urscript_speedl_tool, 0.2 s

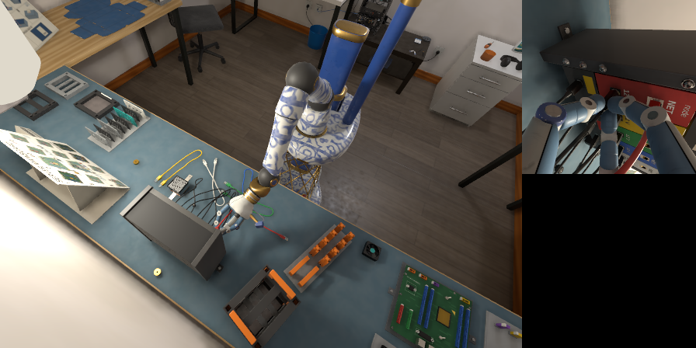R -87 825 271, -64 48 -60, -64 -77 7, 5, tips 0 -14 147, 6 3 147, -9 5 147. Base. Camera 953, 6 85 52, 100 -7 0

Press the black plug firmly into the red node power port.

speedl(in_tool([0.000, 0.000, 0.000, 0.00, 0.00, 0.00]), a=5)
rq_move(255)
set_thumb([0.000, 0.035, -0.014])
set_index([-0.013, -0.009, -0.023])
set_middle([0.050, -0.028, -0.019])
set_base([0.000, 0.000, 0.00])
